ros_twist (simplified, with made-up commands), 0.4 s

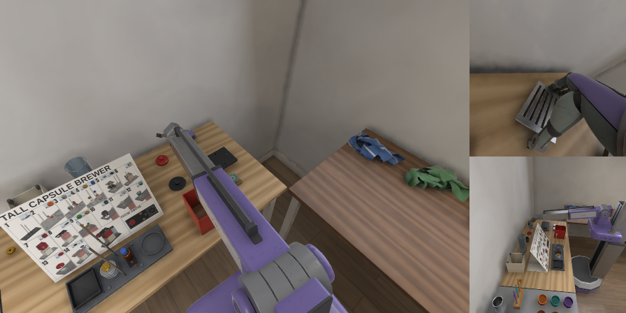R 882 -116 14, 0 0 -100, 71 -70 0, 93, tips 14 -14 120, 21 102 119, 4 105 123, -13 106 118, -29 101 99. Base. Camera 22 128 894, 55 -36 -75, -55 -84 0

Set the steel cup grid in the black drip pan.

twist: {linear: {x: 0.000, y: 0.000, z: 0.000}, angular: {x: 0.00, y: 0.00, z: 0.00}}
gripper: {position: 0.090}
thumb: {thumb_x: 0.002, thumb_y: 0.013, thumb_z: 0.003}
index: {index_x: 0.000, index_y: -0.007, index_z: 0.003}
middle: {middle_x: 0.000, middle_y: -0.015, middle_z: 0.002}
ring: {ring_x: 0.000, ring_y: -0.015, ring_z: 0.002}
little: {little_x: 0.000, little_y: -0.005, little_z: 0.003}
cmd_vel: {linear: {x: 0.000, y: 0.000}, angular: {z: 0.000}}
